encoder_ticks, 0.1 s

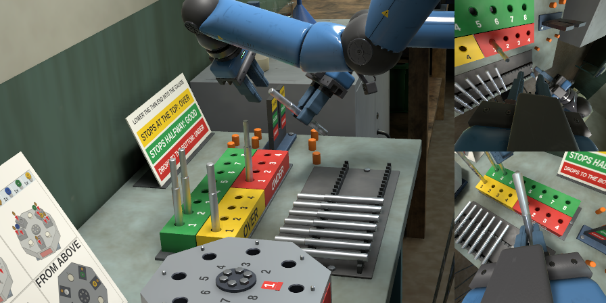R joints 4 -24 116 30 -59 -47, 414 -146 153, 58 38 -72, 56 -83 1, 14. L joints -21 26 77 38 -106 8, 493 -78 233, -29 -52 -80, -29 -75 59, 28. Torso joints 827. Base. Camera 219 1328 681, 22 -90 -37, -98 -21 -8
2098,1776,3369,2389,1378,1516,14,1815,2346,2923,2475,842,2135,28,827,0,0,2048

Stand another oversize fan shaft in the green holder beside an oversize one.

2093,1774,3365,2403,1390,1500,0,1808,2350,2909,2510,841,2140,28,827,0,0,2048
